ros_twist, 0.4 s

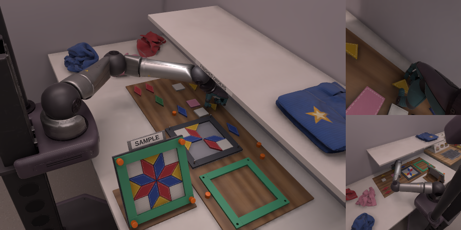R 699 51 12, 0 0 -100, 100 5 0, 17, tips 17 24 107, 17 68 107, 6 43 71, -10 40 63, -21 40 57. Base. Camera -6 -810 851, 38 67 -64, 89 -45 7

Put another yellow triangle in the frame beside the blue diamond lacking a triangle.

twist: {linear: {x: -0.027, y: 0.000, z: 0.083}, angular: {x: 0.00, y: 0.01, z: -0.26}}
gripper: {position: 0.002}
thumb: {thumb_x: 0.000, thumb_y: 0.000, thumb_z: 0.000}
index: {index_x: 0.000, index_y: 0.000, index_z: 0.000}
middle: {middle_x: 0.000, middle_y: 0.000, middle_z: -0.011}
ring: {ring_x: 0.000, ring_y: 0.000, ring_z: -0.010}
little: {little_x: 0.000, little_y: 0.004, little_z: -0.005}
cmd_vel: {linear: {x: 0.000, y: 0.000}, angular: {z: 0.000}}
